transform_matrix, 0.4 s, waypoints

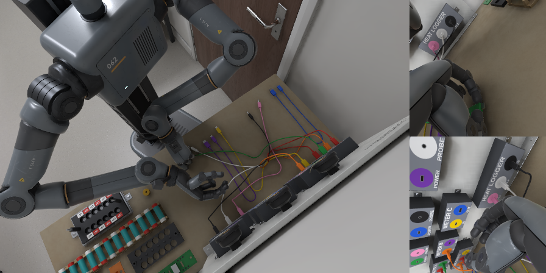R 517 -141 178, 63 77 12, 61 -38 -70, 25, tips 17 26 124, 25 67 124, 6 67 124, -13 40 67. L 342 -126 0, 15 14 -98, -91 40 -9, 2, tips 17 -32 107, 25 -56 109, 6 -44 66, -13 -41 58. Base. Camera 587 -229 911, -25 23 -94, 82 56 -8
right matrix: 0.487 0.606 0.629 0.517 -0.514 -0.384 0.767 -0.141 0.706 -0.697 0.124 0.178; gripper: 0.025; thumb: 0.017 0.026 0.124; index: 0.025 0.067 0.124; middle: 0.006 0.067 0.124; ring: -0.013 0.040 0.067
left matrix: -0.381 -0.912 0.155 0.342 -0.904 0.402 0.144 -0.126 -0.193 -0.085 -0.977 0.000; gripper: 0.002; thumb: 0.017 -0.032 0.107; index: 0.025 -0.056 0.109; middle: 0.006 -0.044 0.066; ring: -0.013 -0.041 0.058
base: 0.000 0.000 0.000

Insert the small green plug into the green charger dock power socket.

right matrix: 0.487 0.605 0.629 0.517 -0.514 -0.384 0.767 -0.141 0.706 -0.697 0.124 0.178; gripper: 0.024; thumb: 0.017 0.026 0.123; middle: 0.006 0.068 0.124
left matrix: -0.369 -0.917 0.151 0.344 -0.910 0.390 0.140 -0.125 -0.188 -0.086 -0.978 0.023; gripper: 0.000; thumb: 0.018 -0.039 0.105; index: 0.024 -0.048 0.105; middle: 0.006 -0.045 0.063; ring: -0.013 -0.042 0.057
